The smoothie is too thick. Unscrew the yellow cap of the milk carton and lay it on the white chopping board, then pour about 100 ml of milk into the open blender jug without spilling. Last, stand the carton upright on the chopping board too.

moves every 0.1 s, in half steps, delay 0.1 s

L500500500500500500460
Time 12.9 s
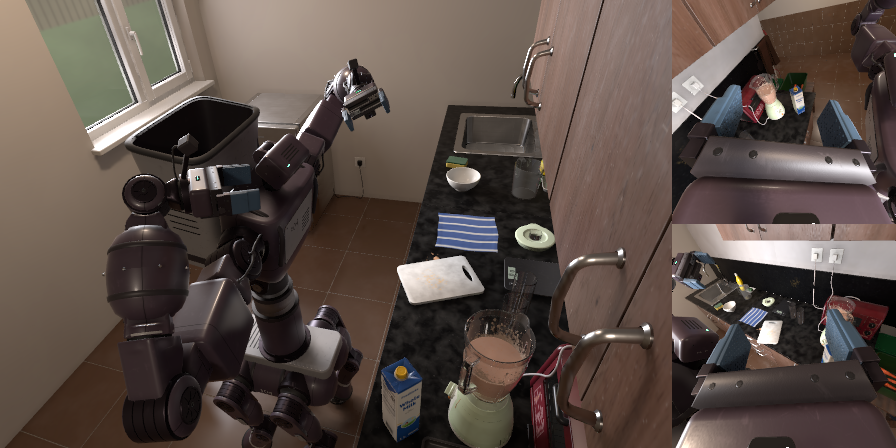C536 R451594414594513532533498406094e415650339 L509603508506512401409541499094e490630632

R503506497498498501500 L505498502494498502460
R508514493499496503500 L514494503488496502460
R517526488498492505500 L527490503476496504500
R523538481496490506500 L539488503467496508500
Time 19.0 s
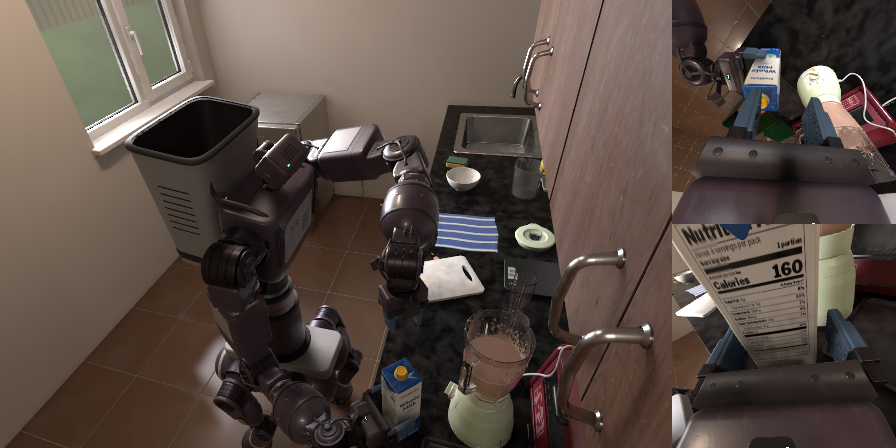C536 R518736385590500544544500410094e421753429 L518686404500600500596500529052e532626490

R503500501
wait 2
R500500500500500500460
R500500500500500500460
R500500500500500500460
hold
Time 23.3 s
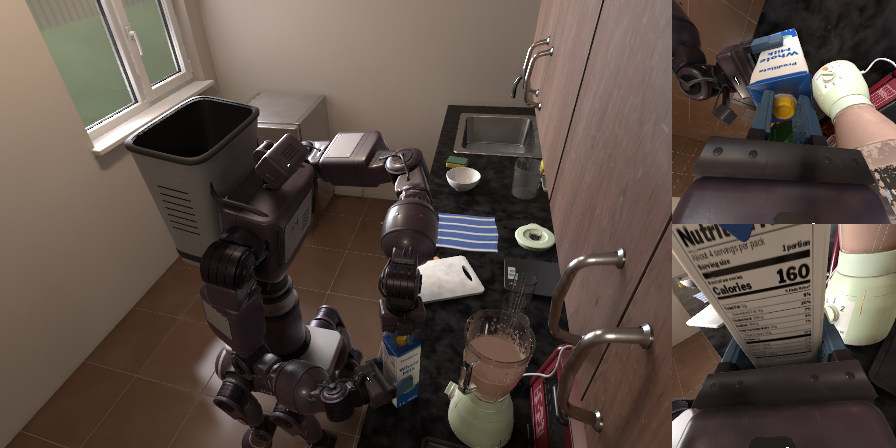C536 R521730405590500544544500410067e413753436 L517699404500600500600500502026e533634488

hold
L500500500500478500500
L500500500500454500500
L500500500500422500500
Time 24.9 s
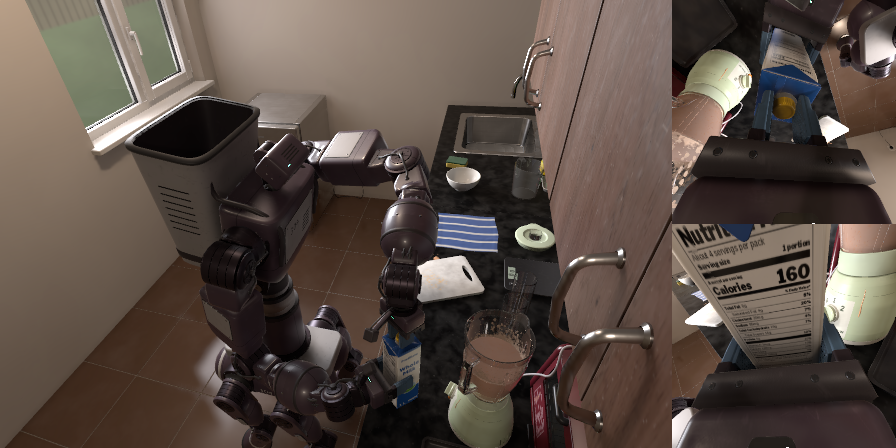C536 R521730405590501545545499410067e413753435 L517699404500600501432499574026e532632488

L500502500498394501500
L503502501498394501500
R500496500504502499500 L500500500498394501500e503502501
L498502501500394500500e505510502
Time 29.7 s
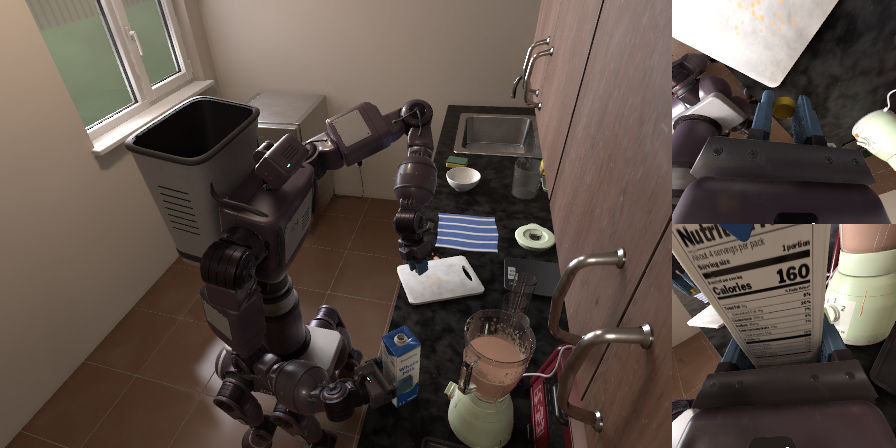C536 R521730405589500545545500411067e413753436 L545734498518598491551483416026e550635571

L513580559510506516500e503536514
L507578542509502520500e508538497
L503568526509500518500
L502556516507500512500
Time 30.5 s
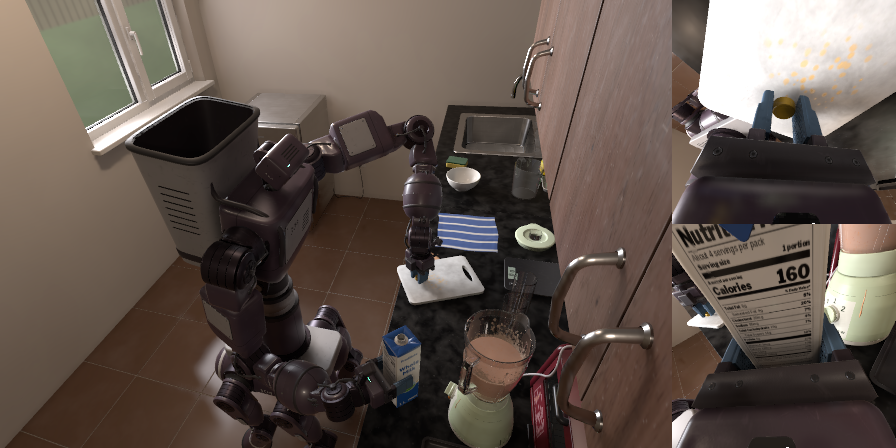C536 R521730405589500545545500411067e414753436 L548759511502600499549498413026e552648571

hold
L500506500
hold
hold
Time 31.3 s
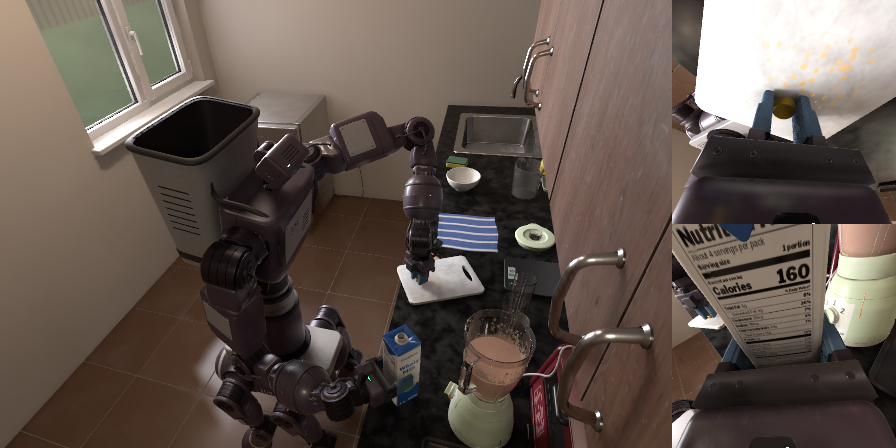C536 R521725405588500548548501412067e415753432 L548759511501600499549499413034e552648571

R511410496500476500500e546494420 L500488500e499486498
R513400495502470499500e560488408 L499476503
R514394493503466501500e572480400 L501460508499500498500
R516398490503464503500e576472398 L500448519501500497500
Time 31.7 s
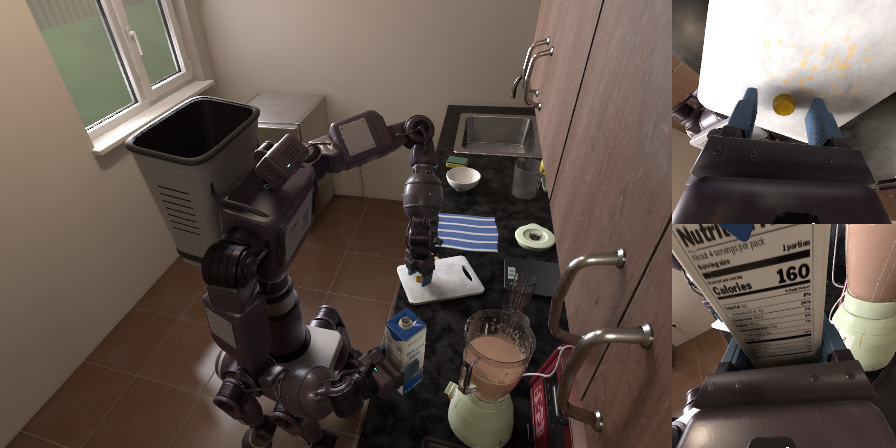C536 R524709404579500562562502421067e426751414 L548755511502600499549499413060e551644572

R516402492506464506500e579466406 L502438540502500495500
R514408493510466509500e578460415 L503438561504500492500
R512414493510468511500e573458425 L503444586504500488500e452470602
R512420491509468514500e570454434 L505450602505500485500
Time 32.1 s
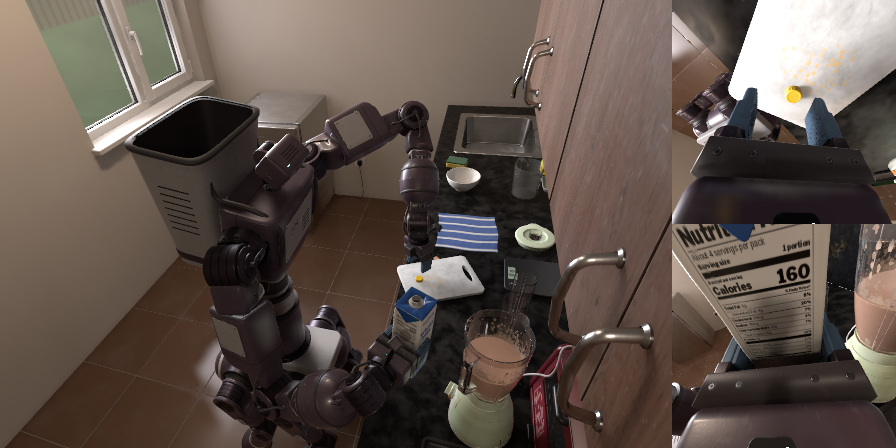C536 R527689402561500579579510439067e442743396 L549743521506600501549498413060e545635586

R512428491511468517500 L505456613505498485500e422486626
R512434491511470519500 L506454611505498485500e411490619
R512444491512474521500 L504456611508500487500e406488610
R512448493510476522500 L506456611507500485500e394488602
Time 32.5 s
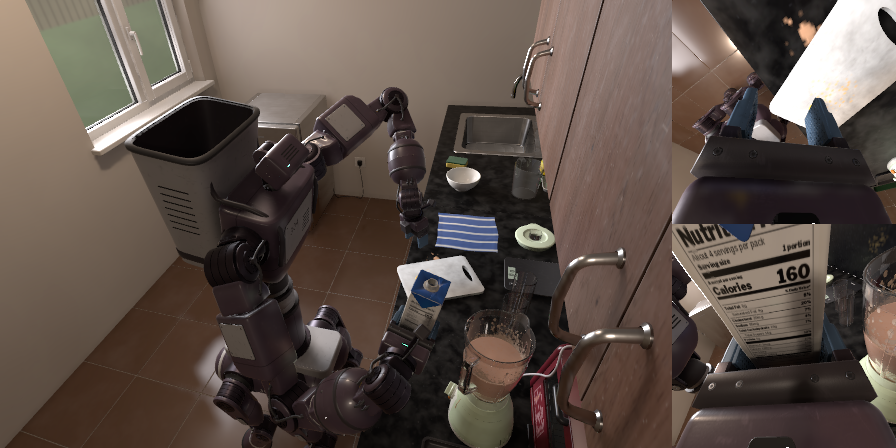C536 R529675400542500591588524459067e455733385 L550734543517598505549496413060e527632610

R512458491511482526500 L506456611507500485500
R511464494511488530500 L506456611505500485500
R509476497512494532500 L506458600506500487500
R509484497512498534500 L503464586505498490500
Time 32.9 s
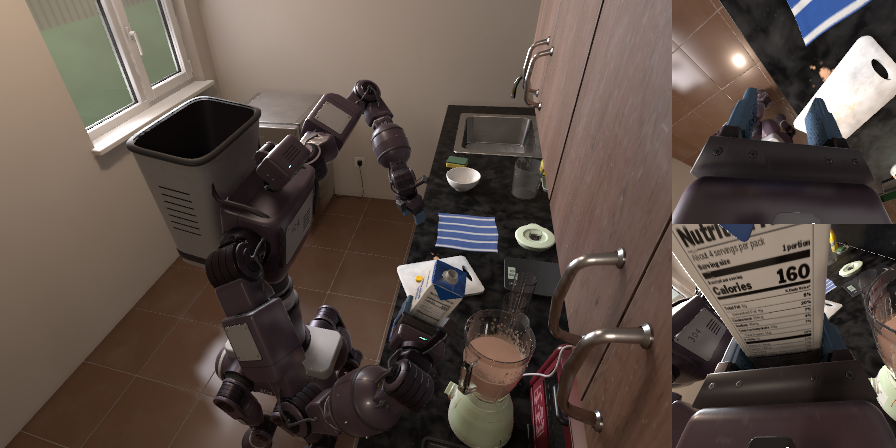C536 R531667399531500595585544472067e461727379 L551724565527596509548494413060e503631627

R511492496513500536500 L505476560504500492500
R509492497513500536500 L503484539502500495500
R506492498511500536500e497488492 L500492519
R504494499511500536500
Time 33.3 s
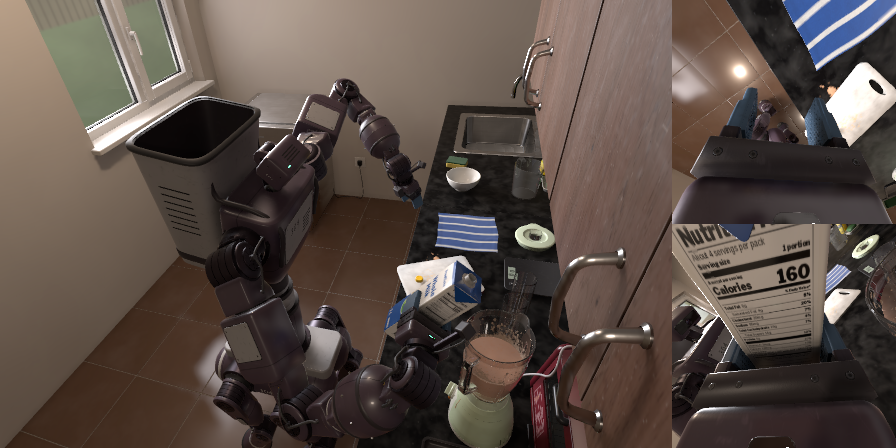C536 R533665398530500595572566477067e460724376 L552720577532594511548494412060e492631632

R500492500511500536500
R498494501513500536500
R494490502513500536500
R491488503511500536500
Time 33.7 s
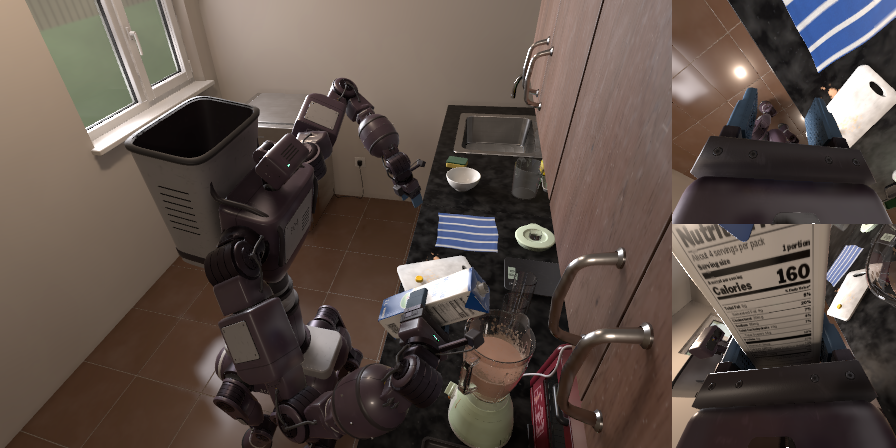C536 R533664398530500595552584484067e459723374 L552720577532594511548494413060e492631632

R489488504511500536500
R489492504511500536500
R491496503512500532500e488498491
R492494501509500526500e492498495
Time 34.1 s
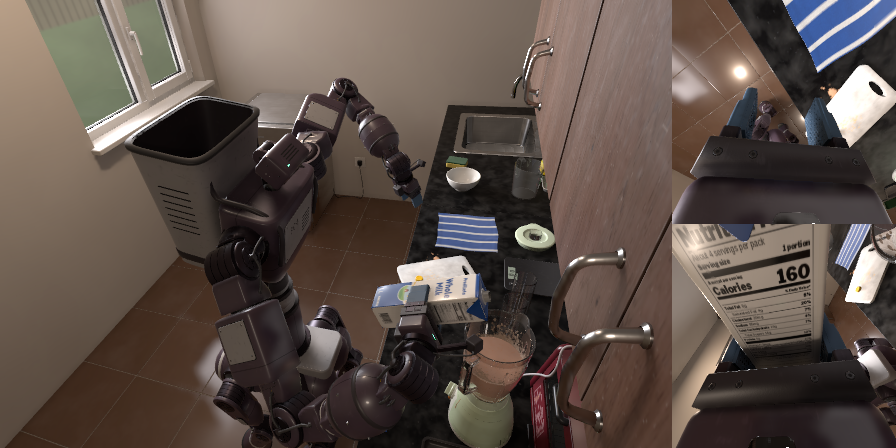C536 R531662399530500595527596491067e455721370 L552719577532594511548494413060e492631632

R494496502507500519500
R496498501505500513500
hold
hold
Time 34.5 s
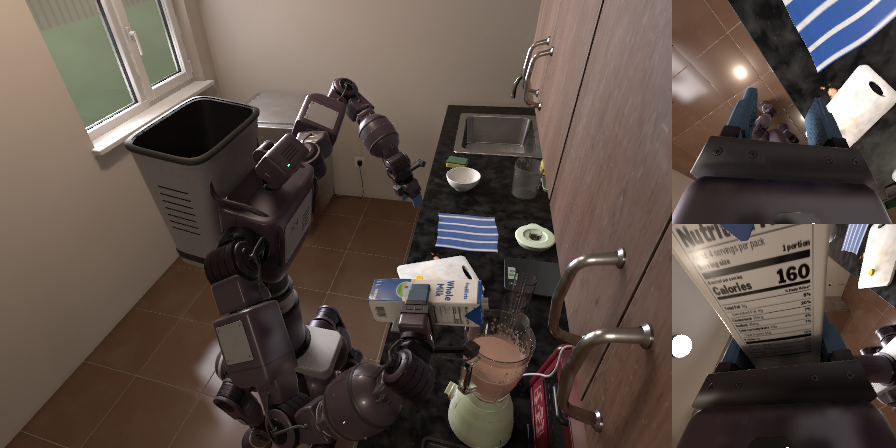C536 R530661399530500595517598495067e454721370 L552719577532594511548494413060e492631632

hold
R500496500503500508500
R500494500505500515500
R500490500507500519500
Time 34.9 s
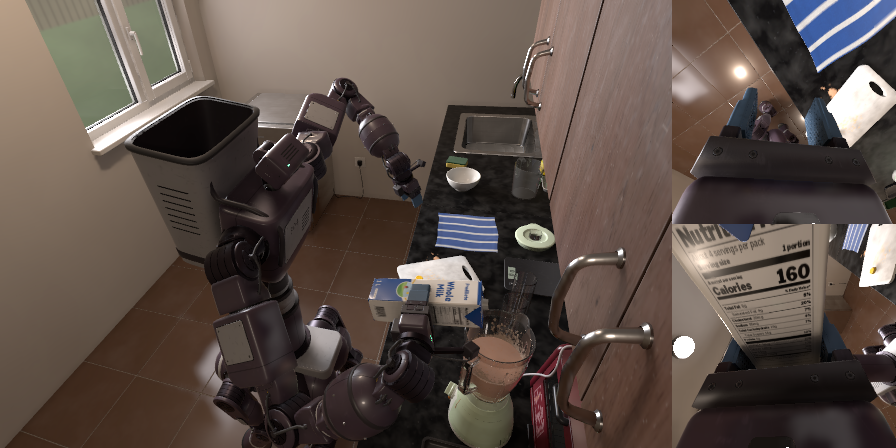C536 R530661399530500595514599496067e454720369 L552719577532594511548494413060e492631632

R498488501507500519500
R498488501505500515500
R500490500504500511500
R502492499503500508500
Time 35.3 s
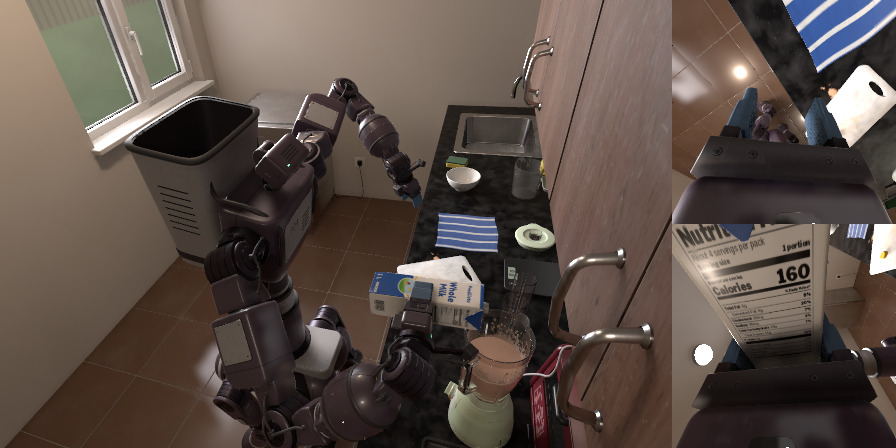C536 R530659399531500595502600500067e453718367 L552719577532594511548494413060e492631632

R500494500
R500496500501500502500
hold
hold
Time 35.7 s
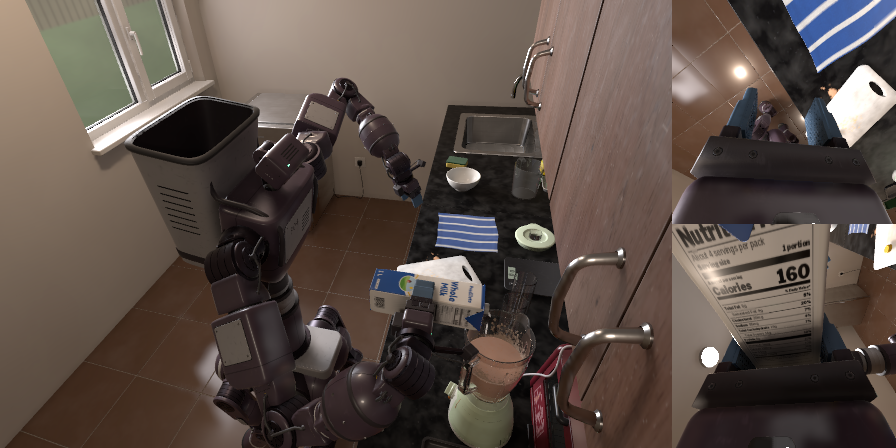C536 R530659399531500595498600501067e454718366 L552719577532594511548494413060e492631632

hold
hold
hold
hold
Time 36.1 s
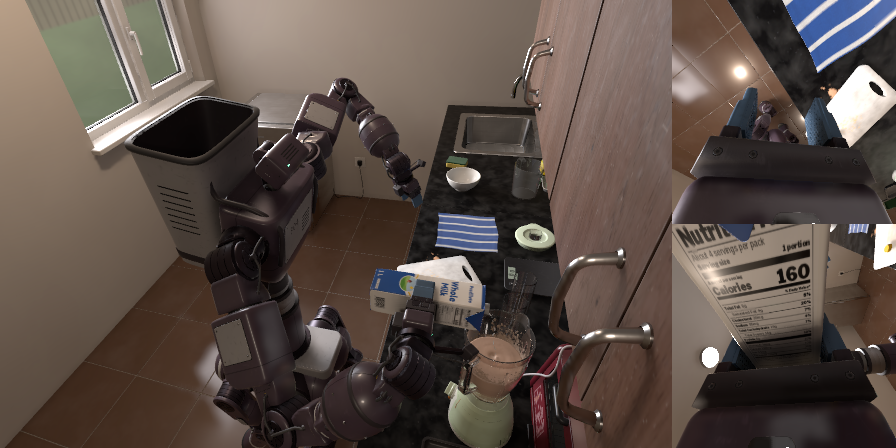C536 R530658399531500595498600501067e454718366 L552719577532594511548494413060e492631632

hold
hold
hold
hold
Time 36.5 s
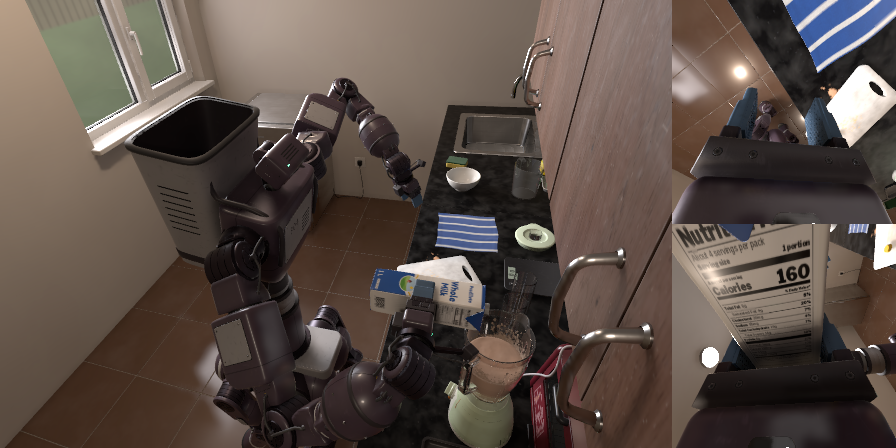C536 R530659399531500595498600501067e454718366 L552719577532594511548494413060e492631632

hold
hold
R500494500501500504500
R500492500503500508500
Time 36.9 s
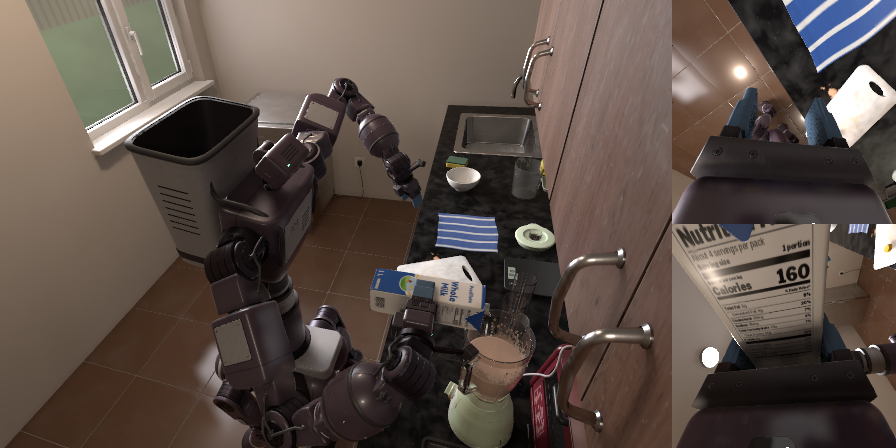C536 R530659399531500595498600501067e454717366 L552719577532594511548494413060e492631632

R500490500503500509500
R501490502503500509500
R503488501503500508500
R502490499503500508500
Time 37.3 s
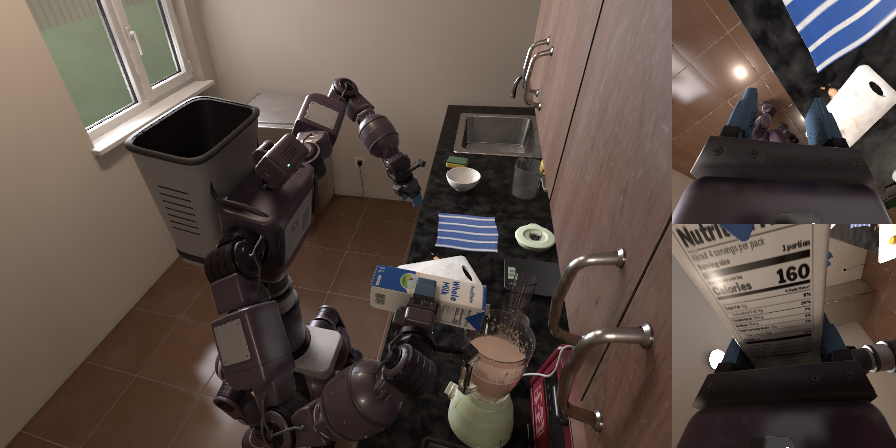C536 R531657399531500595491600503067e454716365 L552719577532594511548494413060e492631632

hold
hold
hold
hold
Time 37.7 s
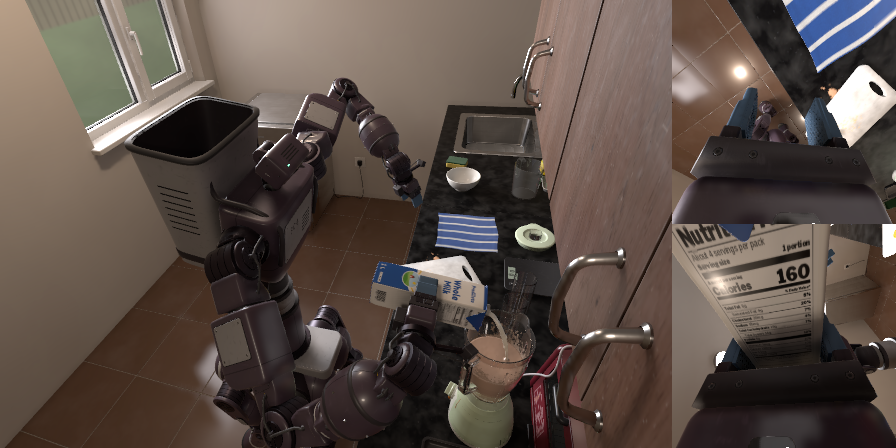C536 R531656399531500595488599504067e454715364 L552719577532594511548494413060e492631632

hold
hold
hold
hold
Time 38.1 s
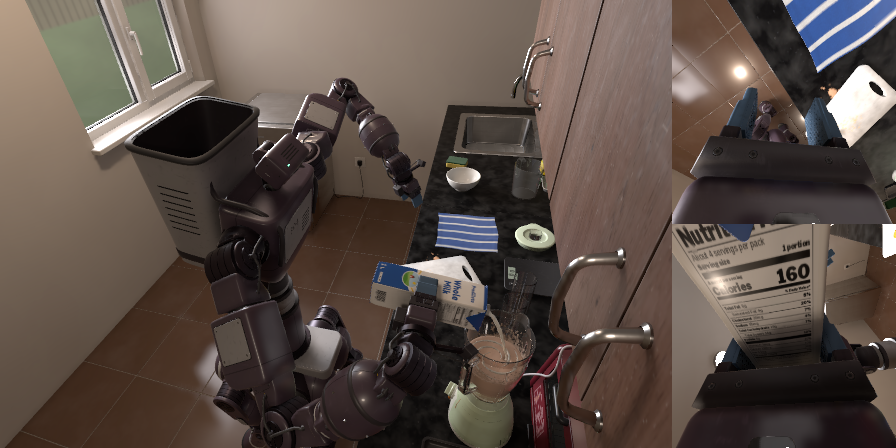C536 R531656399531500595489599504067e454715364 L552719577532594511548494413060e492631632

hold
hold
hold
hold
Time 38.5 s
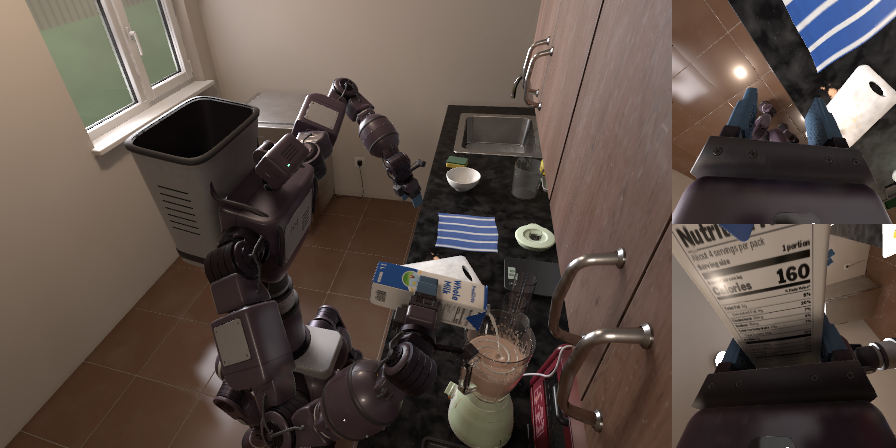C536 R531656399531500595489599504067e454715364 L552719577532594511548494413060e492631632

hold
hold
hold
hold
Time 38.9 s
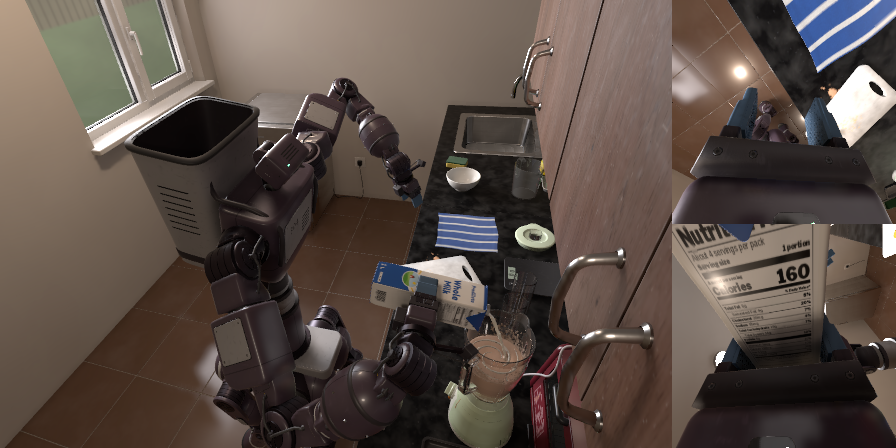C536 R531656399531500595489599504067e454715364 L552719577532594511548494413060e492631632

hold
hold
hold
hold
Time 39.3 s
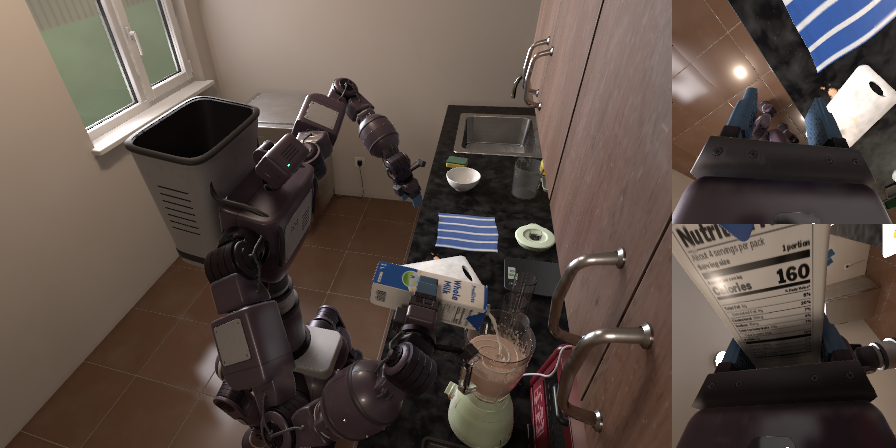C536 R531656399531500595489599504067e454715364 L552719577532594511548494413060e492631632

hold
hold
hold
hold
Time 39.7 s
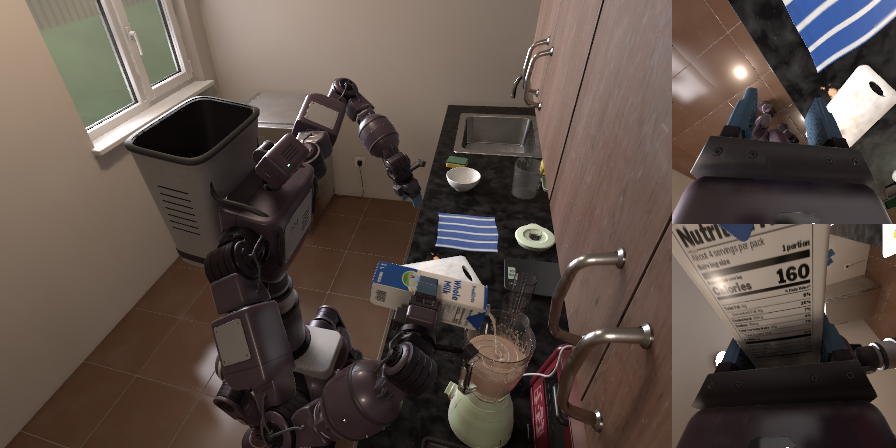C536 R531656399531500595489599504067e454715364 L552719577532594511548494413060e492631632

hold
hold
hold
hold
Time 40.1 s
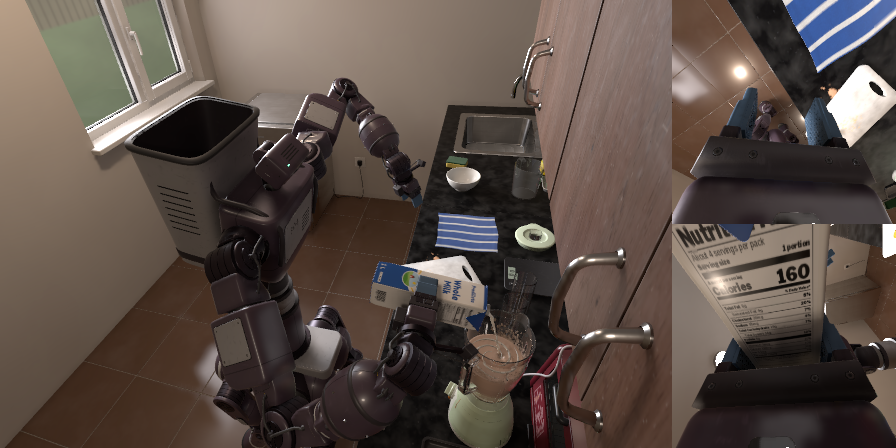C536 R531656399531500595489599504067e454715364 L552719577532594511548494413060e492631632

hold
hold
R500500500499500498500
R498510501495500487500
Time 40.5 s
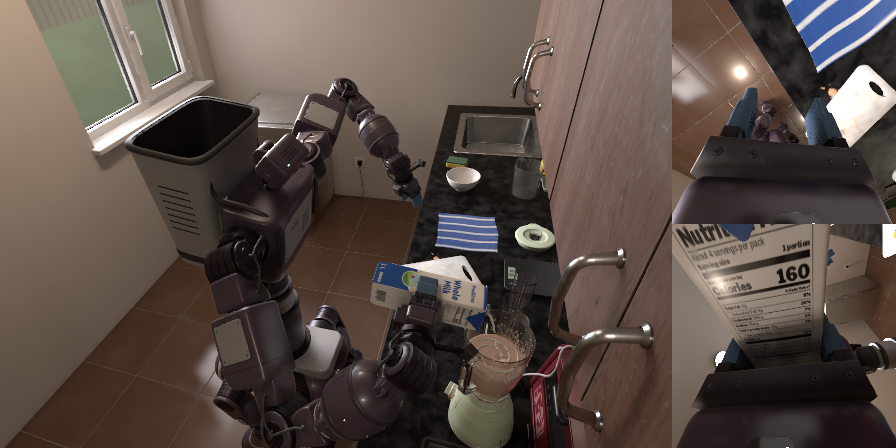C536 R531656399531500595489599504067e454715364 L552719577532594511548494413060e492631632

R496522501492500473500e501524521
R496526501490500465500e503530526
R498522501489500464500
R501512502490500465500
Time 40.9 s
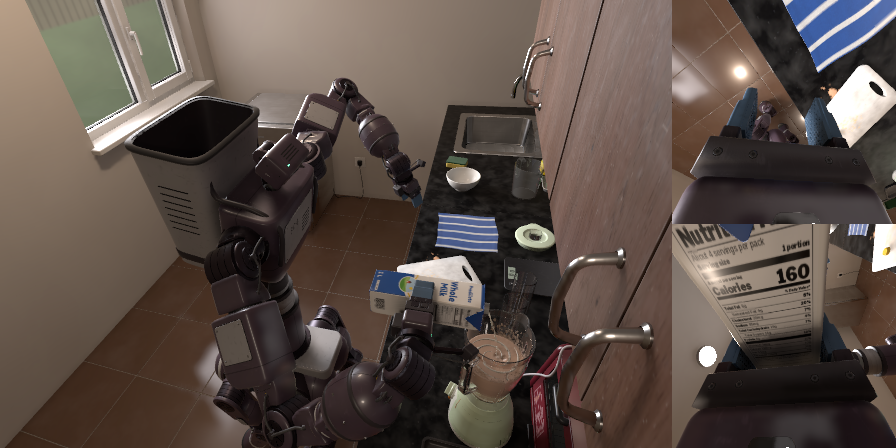C536 R530660399531500595507600498067e454720368 L552720577532594511548494413060e492631632

R503504501490500467500
R506500498489500470500
R508502497489500470500
R509506497492500471500
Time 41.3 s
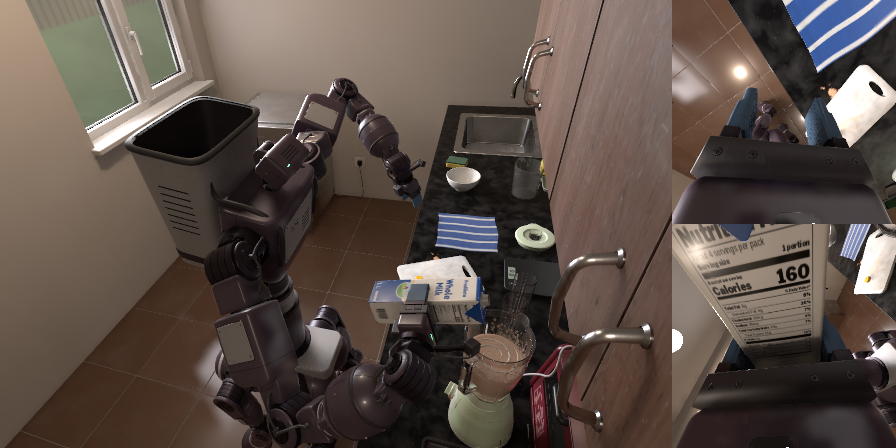C536 R531661399530500595530595490067e456721371 L552719577532594511548494413060e492631632

R509506497492500473500
R508504497496500482500
R503502501498500494500
R500500500
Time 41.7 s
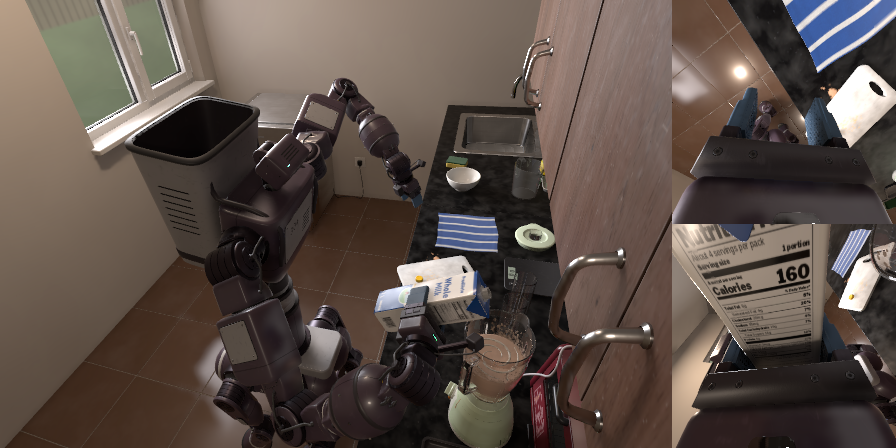C536 R533663398530500595545588486067e458722373 L552719577532594511548494413060e492631632

hold
hold
hold
hold
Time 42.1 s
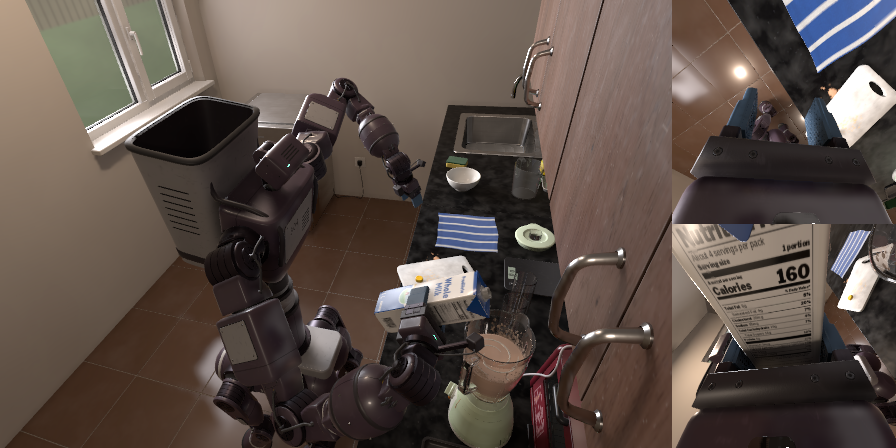C536 R533663398530500595545588486067e458722372 L552719577532594511548494413060e492631632

hold
hold
hold
hold
